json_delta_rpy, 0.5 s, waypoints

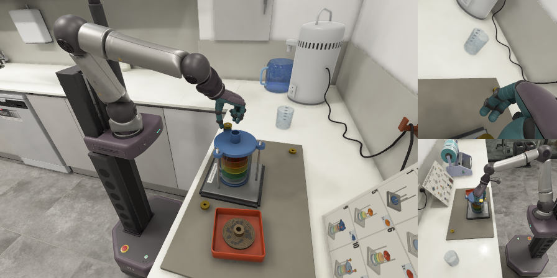R 535 -21 202, 2 2 -100, 66 75 2, 46, tips 10 13 124, 24 73 125, 6 74 125, -10 40 66, -21 40 59. Base. Camera 690 -626 567, -29 76 -57, 94 33 -5

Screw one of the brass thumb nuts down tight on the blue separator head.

{"arm": {"position": {"x": 41.0, "y": 4.6, "z": -0.8}, "rotation": {"roll": 0.1, "pitch": 0.1, "yaw": 0.0}, "grip": 0.41, "thumb": {"thumb_x": 5.8, "thumb_y": 7.1, "thumb_z": 0.5}, "index": {"index_x": 0.0, "index_y": 0.7, "index_z": 0.0}, "middle": {"middle_x": 0.0, "middle_y": 0.1, "middle_z": 0.0}, "ring": {"ring_x": -0.1, "ring_y": 0.7, "ring_z": -0.2}, "little": {"little_x": 0.3, "little_y": 0.1, "little_z": 0.1}}, "base": {"forward": 0.0, "left": 0.5, "turn_left": 0.0}}
